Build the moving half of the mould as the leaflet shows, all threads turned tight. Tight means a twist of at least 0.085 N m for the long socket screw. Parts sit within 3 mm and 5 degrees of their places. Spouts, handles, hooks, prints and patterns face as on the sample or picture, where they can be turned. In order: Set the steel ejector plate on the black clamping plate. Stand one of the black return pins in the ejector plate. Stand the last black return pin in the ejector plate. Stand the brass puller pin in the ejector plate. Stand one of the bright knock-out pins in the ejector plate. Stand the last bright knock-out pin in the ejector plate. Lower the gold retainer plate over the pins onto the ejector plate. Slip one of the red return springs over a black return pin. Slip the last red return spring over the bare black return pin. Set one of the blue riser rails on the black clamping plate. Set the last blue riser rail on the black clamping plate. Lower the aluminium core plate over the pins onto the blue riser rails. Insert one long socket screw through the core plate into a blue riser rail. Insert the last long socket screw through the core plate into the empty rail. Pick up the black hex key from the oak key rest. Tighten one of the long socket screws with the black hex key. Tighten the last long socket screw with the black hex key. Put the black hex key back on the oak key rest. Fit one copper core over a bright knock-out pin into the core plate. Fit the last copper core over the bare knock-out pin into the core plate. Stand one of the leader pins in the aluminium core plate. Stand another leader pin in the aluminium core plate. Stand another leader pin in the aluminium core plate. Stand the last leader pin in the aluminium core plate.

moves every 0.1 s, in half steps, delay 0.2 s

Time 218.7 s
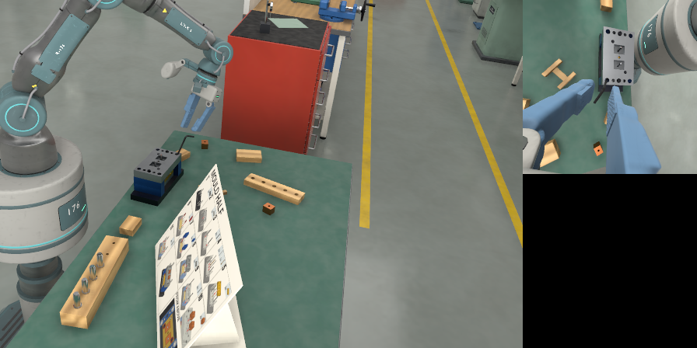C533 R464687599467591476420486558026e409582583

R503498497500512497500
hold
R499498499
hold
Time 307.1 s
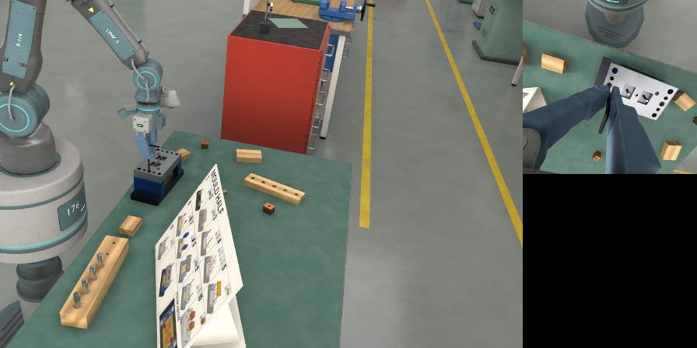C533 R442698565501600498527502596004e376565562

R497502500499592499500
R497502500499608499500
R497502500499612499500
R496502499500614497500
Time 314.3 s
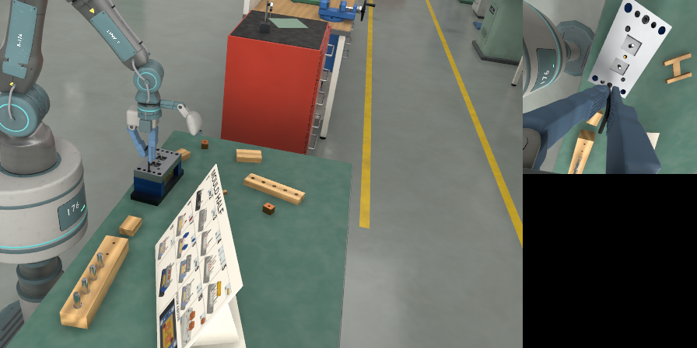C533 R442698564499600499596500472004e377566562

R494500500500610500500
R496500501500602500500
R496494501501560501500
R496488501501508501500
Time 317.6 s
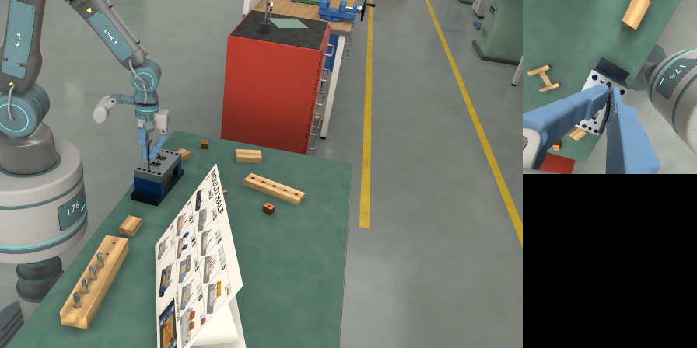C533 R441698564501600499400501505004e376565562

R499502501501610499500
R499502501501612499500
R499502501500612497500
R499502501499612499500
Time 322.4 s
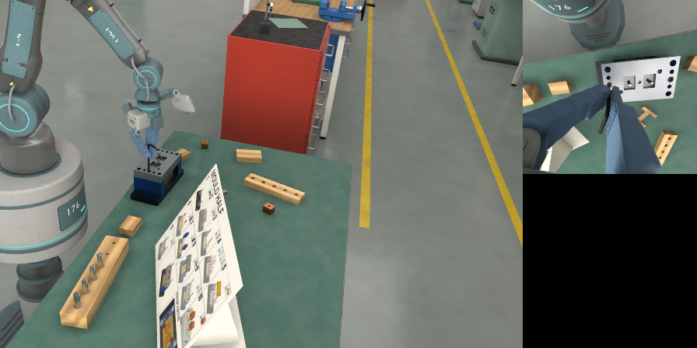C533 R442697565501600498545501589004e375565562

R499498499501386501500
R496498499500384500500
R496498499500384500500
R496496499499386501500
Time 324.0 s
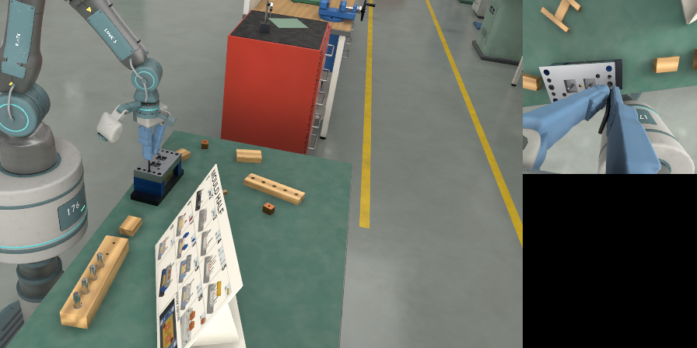C533 R441697564501600500445500416004e375565562

R499508499500500500500
hold
hold
R497504500
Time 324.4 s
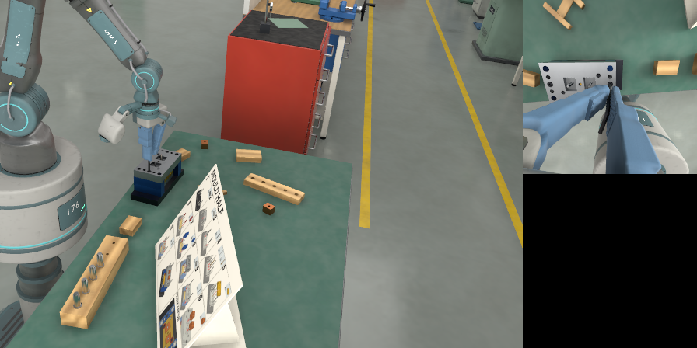C533 R441698564500600501446501416004e376565562

R497498500
R497496500499522499500
R496498499501558499500
R496500499501588499500
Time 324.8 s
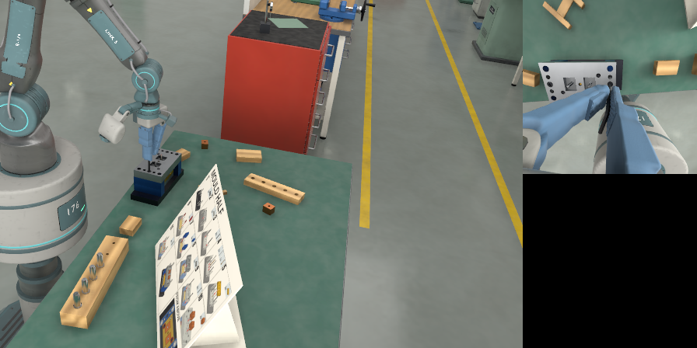C533 R441697564500600500446500416004e375565562

R497500500500598500500
R497500500500600500500
R499500501500600500500
R499500501499600499500
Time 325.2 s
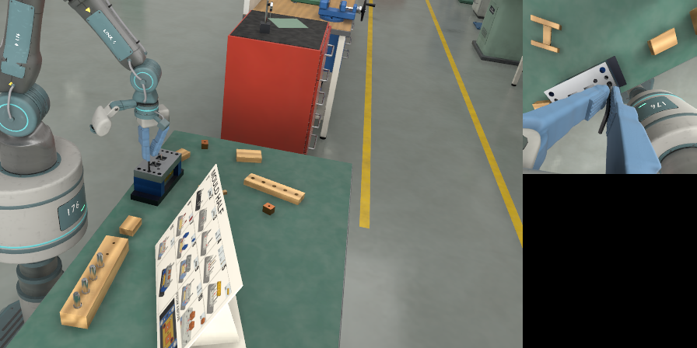C533 R441698564501600500408501461004e375565562

R499500501499598499500
R497500500501598499500
R499498501501596499500
R499498501501566499500
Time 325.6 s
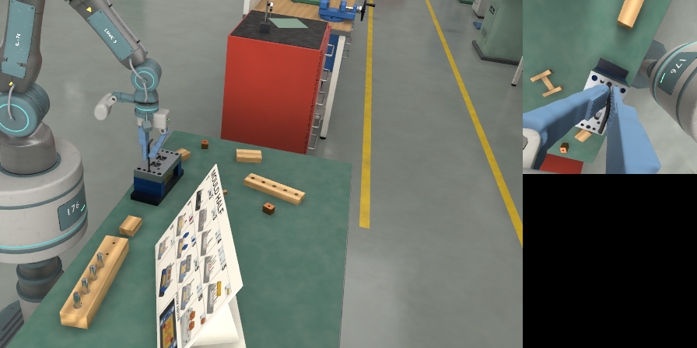C533 R441698565501600499404502529004e375565562

hold
hold
hold
R497500500500500500500
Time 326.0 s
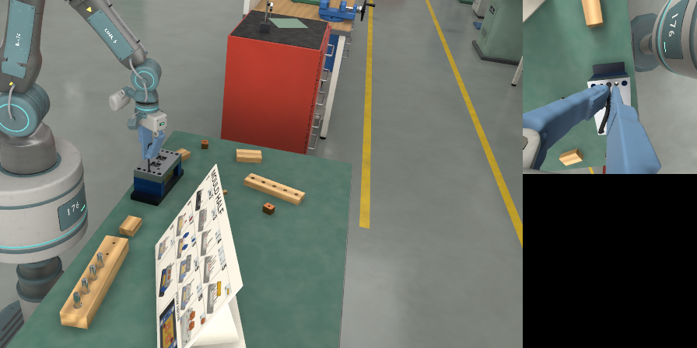C533 R441698565502600499422502562004e375565562

hold
R499502501
hold
R497498500500502500500
R499500501500500500500
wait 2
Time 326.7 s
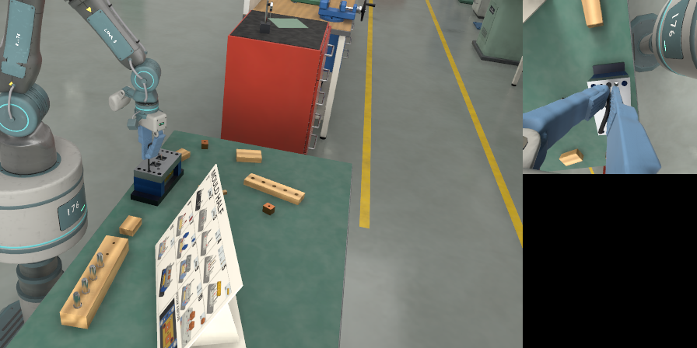C533 R441698565502600499422502563004e375565562

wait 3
R497502503
R499502501503504500500
R497502503501534499500
R500502503501572499500
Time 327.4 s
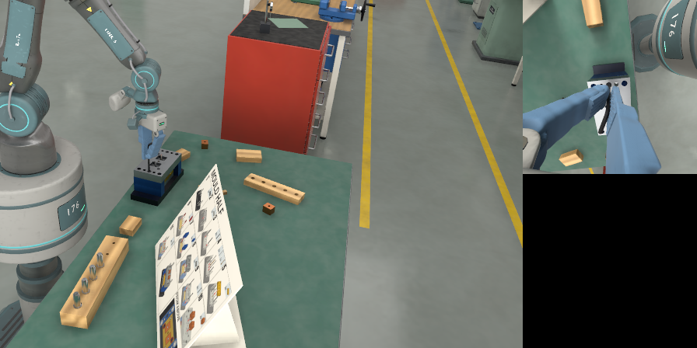C533 R441698565502600498422502563004e375565562

R500500503501594499500
R500500503503600497500
R499500501503600494500
R500500503501600496500
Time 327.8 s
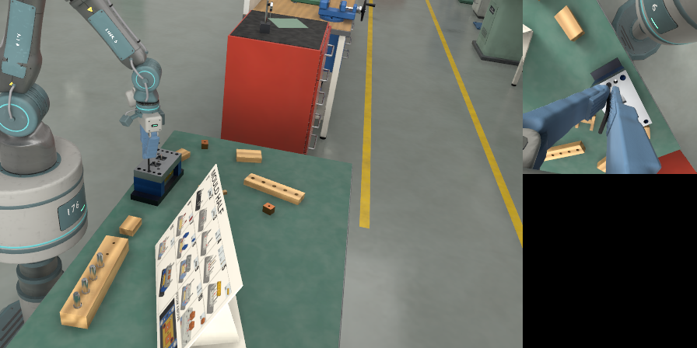C533 R441698565501600498469502595004e375565562

R501500501503600497500
R499500501503582497500
R499500501501556496500
R499498501500538497500
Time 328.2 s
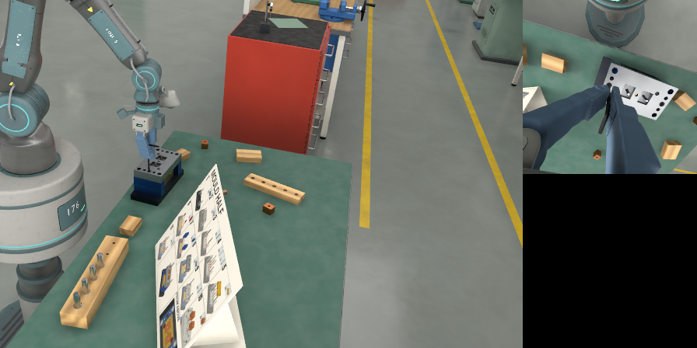C533 R442698565502600498534501594004e375565562

R499498501501534499500
R500500500503534500500
R499500501501534499500
R499500501501534499500
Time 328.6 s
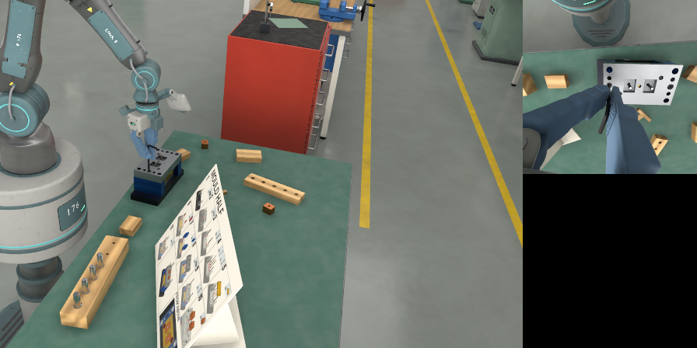C533 R442698565502600498557500582004e375565562

R499500501500524497500
R499498501501512499500
hold
R499498501
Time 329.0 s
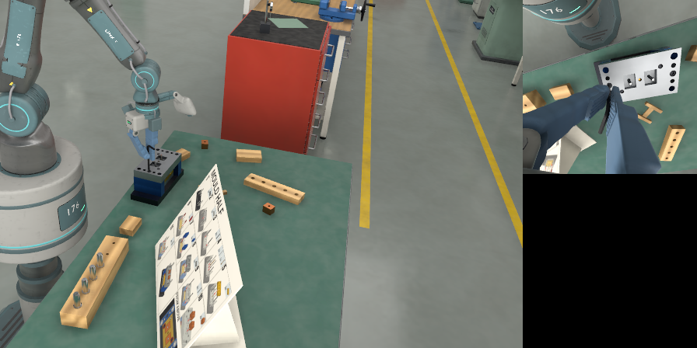C533 R442698565503600498570500571004e375565563

hold
R499498501500504500500
R499498501500522500500
R499498501501542499500
R500498500503554497500
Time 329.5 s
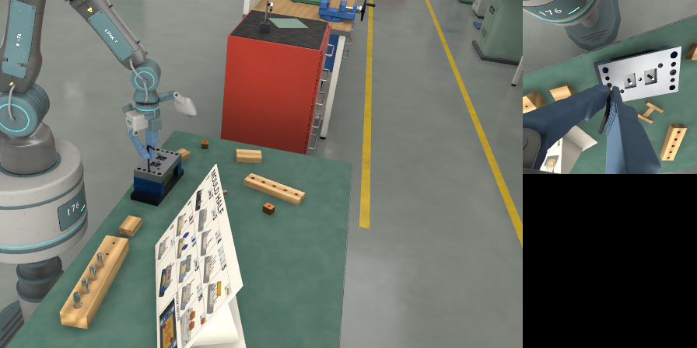C533 R442698565502600497572500569004e375565563

R500498500503556497500
R500498500501556499500
R500498500501552499500
R500498500501540499500
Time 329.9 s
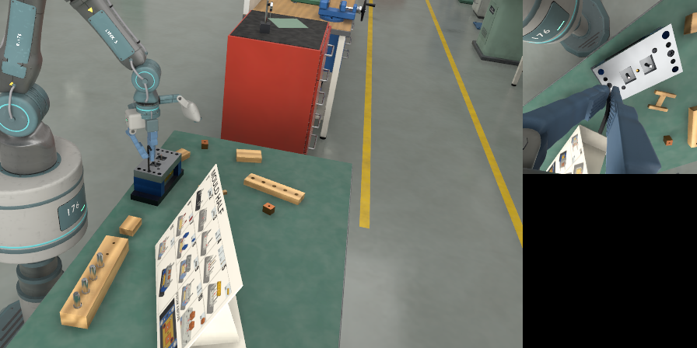C533 R442698565502600498592499539004e376565563

R499498501500526497500
R499498501499520499500
R499498501501518499500
R499498501501518499500
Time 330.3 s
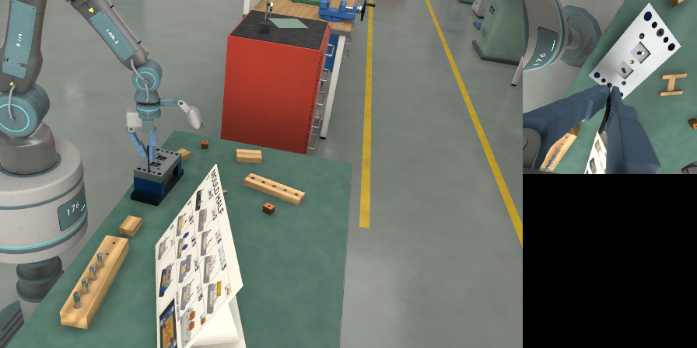C533 R442698565502600497599498514004e376565563

R499498501501522499500
R497498500501534499500
R499498501501546499500
R499498499501554499500
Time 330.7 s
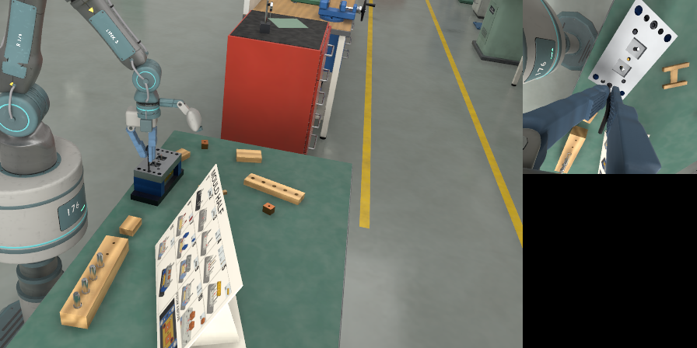C533 R442698565502600497600498499004e376565563

R499498499501552499500
R497498500501540499500
R499498501499526499500
R499498501499518499500
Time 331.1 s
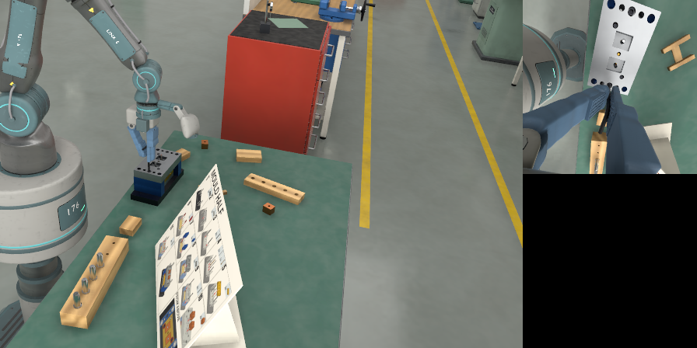C533 R442698564501600498593498464004e376565562

R497498500501518499500
R497498500501518499500
R497498500501522499500
R499498501500534500500
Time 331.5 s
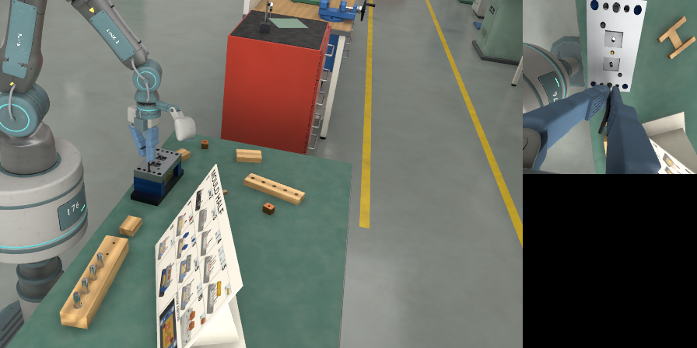C533 R442698564502600497587497451004e376565563

R499498501500548500500
R497498500501554499500
R497498500501556499500
R497498500501556499500
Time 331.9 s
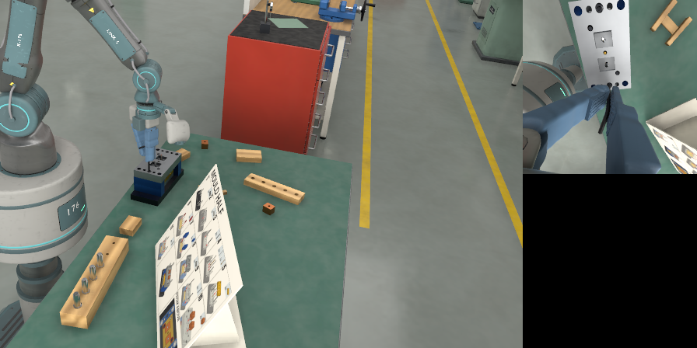C533 R442698564501600496571497430004e376565563

R497496500500548500500
R499492501500522500500
R499488501500494500500
R499488501500474500500
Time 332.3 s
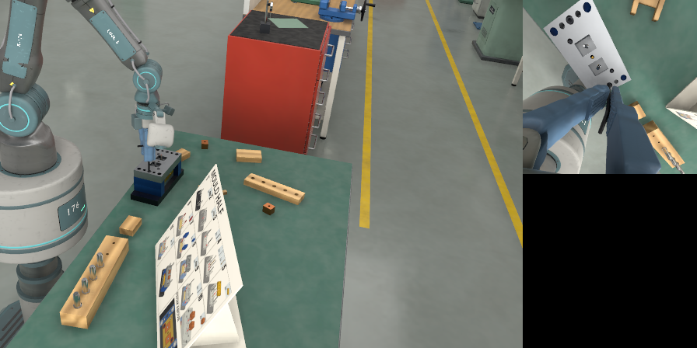C533 R442698564501600497542497409004e376565563

R497494500500464500500
R499498499500460500500
R499498499500460500500
R499498499501460501500
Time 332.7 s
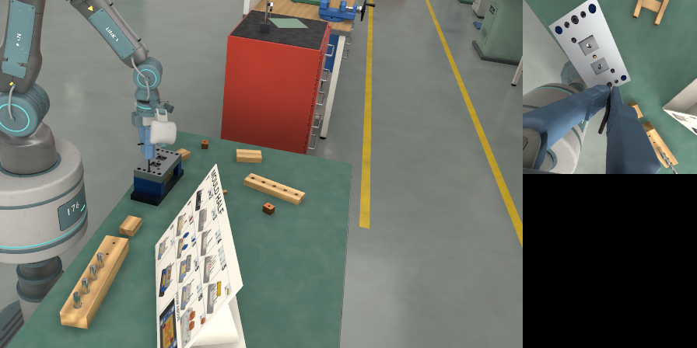C533 R442697564501600497558497419004e375565563

R497498500500452500500
R497498500500426500500
R497498503499400501500
R499498501500384503500
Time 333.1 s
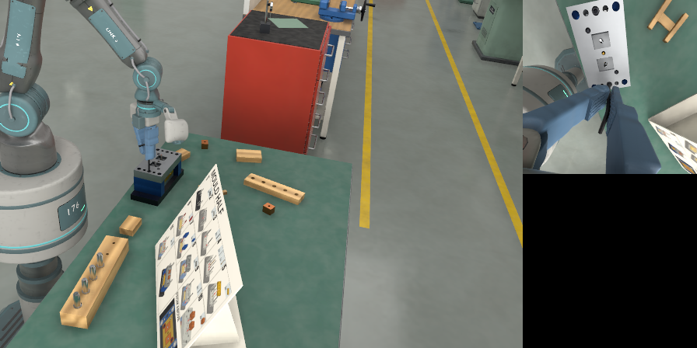C533 R442697564502600497581497441004e375565562

R499498501500382503500
R497498500501382501500
R496498501500380500500
R497498503499380501500
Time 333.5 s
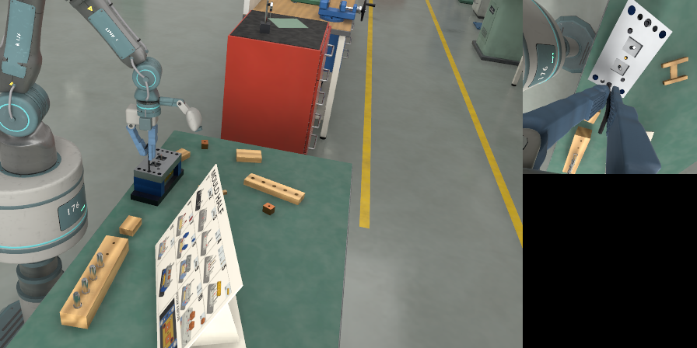C533 R442697565502600497599498517004e374565562

R499498501499392501500
R500500500500432503500
R499502499
R497506500
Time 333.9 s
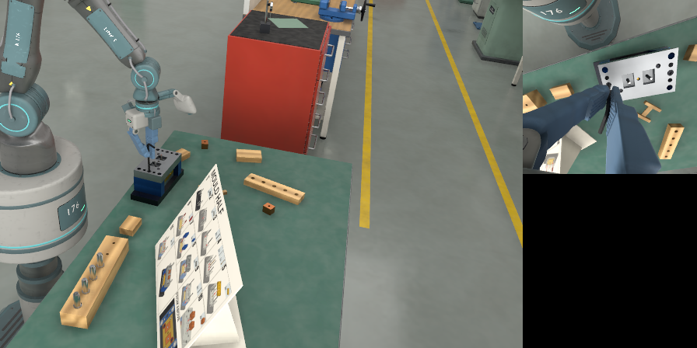C533 R442697565503600498558500581004e374565562

R497508500500500500500
hold
hold
R497506500
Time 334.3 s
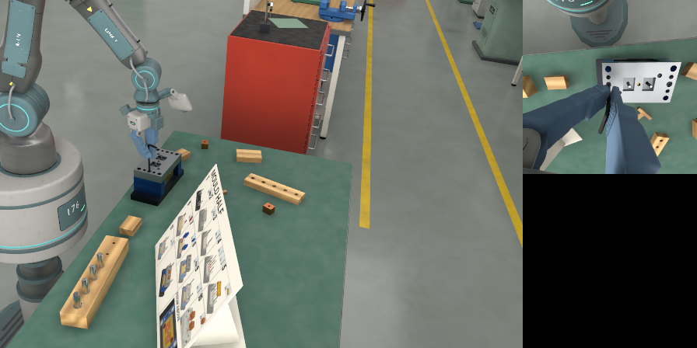C533 R442698565503600498554500584004e375565562

R497500500
R497498500500508500500
R496498499501542499500
R497498500500578497500
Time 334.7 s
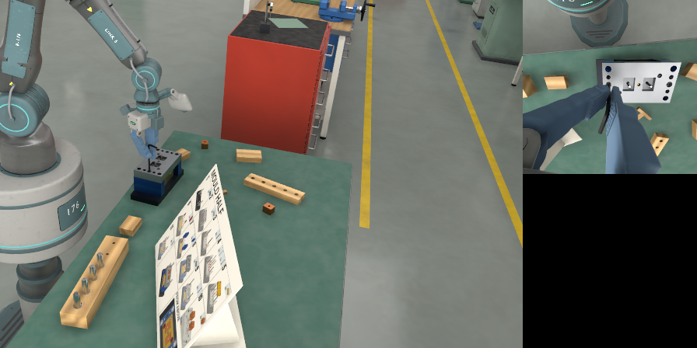C533 R442698565502600499555500583004e375565562

R499500499500598497500
R499500499500600497500
R500500497501598499500
R499500499500598497500
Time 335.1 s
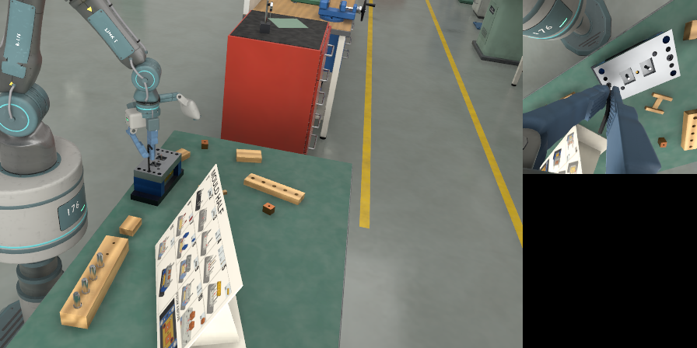C533 R442698565502600498593499537004e375565562

R499498499499600499500
R496500499500600497500
R497500497501600499500
R497500497501578499500
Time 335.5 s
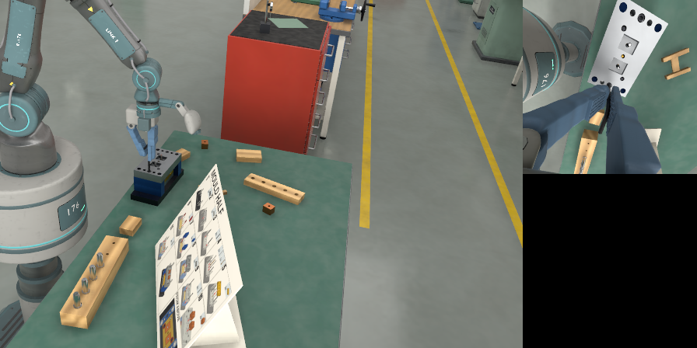C533 R442698565502600497595498469004e375565563

R499498499500542500500
R499498501
hold
hold
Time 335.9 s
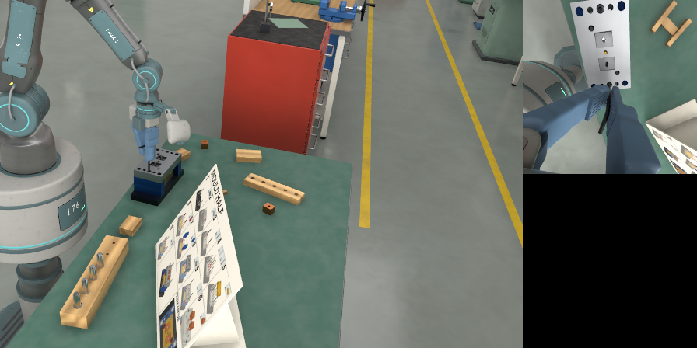C533 R442698564501600498578498437004e376565562

hold
R497500500
hold
R499500501
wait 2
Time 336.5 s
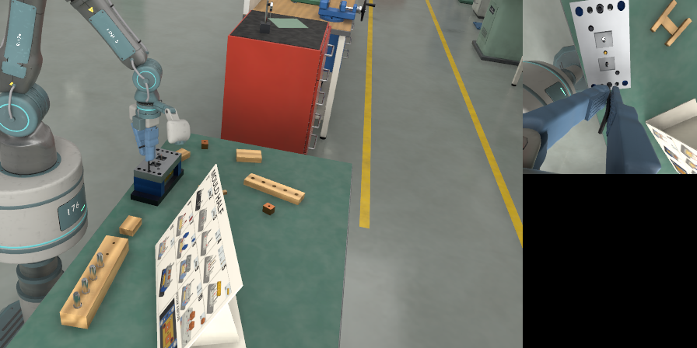C533 R442698564501600497578497437004e376565562

R497500503
hold
R496500501
hold
R496500499
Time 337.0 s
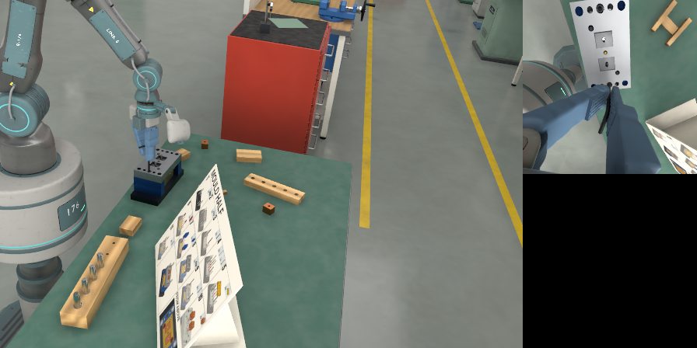C533 R442698564501600497578497438004e376565563

R497500497
hold
R500500497
R501500499
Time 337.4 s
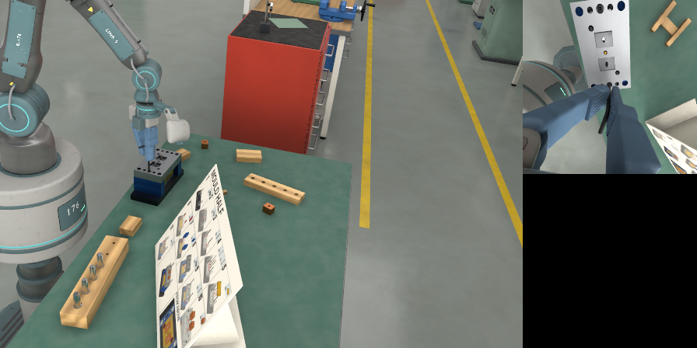C533 R442698564502600498578497438004e375565562

R501500501
R499498499
R499500499
hold
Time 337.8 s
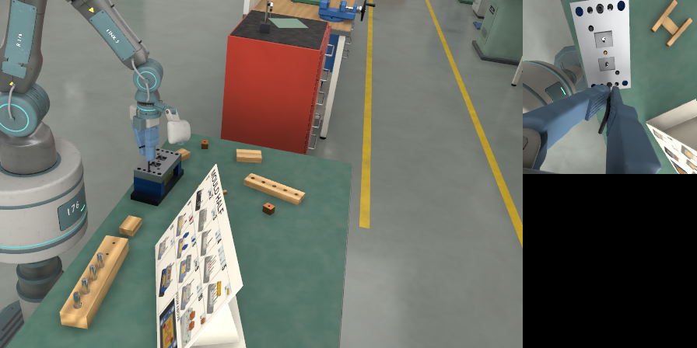C533 R442698564500600497578498437004e376565562

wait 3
R501498499
R501494499499492499500
R500494500499456499500
R500496500500416500500
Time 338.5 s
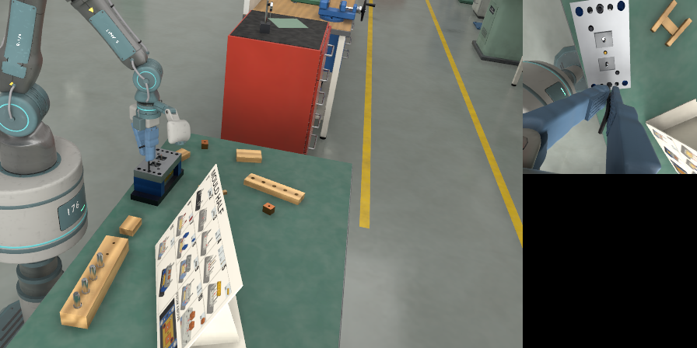C533 R442698564501600498578498438004e376565562

R499498501500392503500
R499498501500388503500
R496498501501386501500
R496498501501386501500
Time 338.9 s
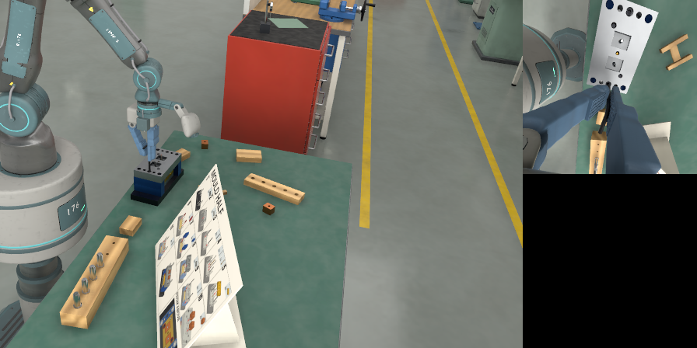C533 R442697564501600497600498491004e376565562

R496498501500388503500
R497498500500388503500
R497498500500386503500
R497498500500386503500
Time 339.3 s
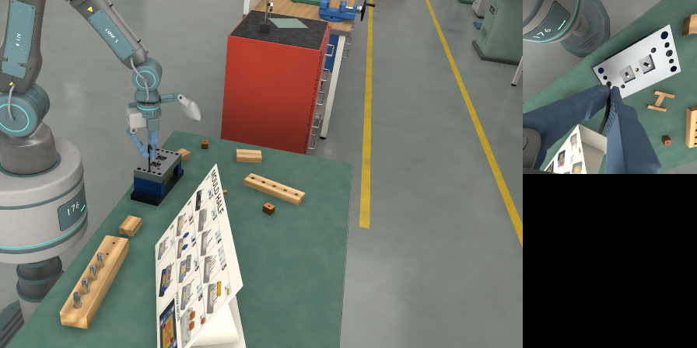C533 R442697565502600498576500564004e375565562

R496498501500386503500
R496498501500388503500
R496496499500388503500
R496496499500386503500
